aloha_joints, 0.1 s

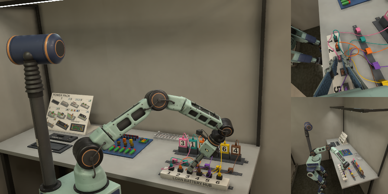R joints 26 57 -18 68 35 89 -153, 501 -206 921, -14 56 -81, 97 23 -1, 18. Torso joints 361. Base. Camera -632 -895 1644, 73 63 -26, 64 -77 -6
[0.447, 0.987, -0.315, 1.190, 0.610, 1.560, -2.677, 0.13, 0.361, 0.000, 0.000, 0.000]

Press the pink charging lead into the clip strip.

[0.452, 0.986, -0.315, 1.173, 0.607, 1.576, -2.672, 0.13, 0.361, 0.000, 0.000, 0.000]
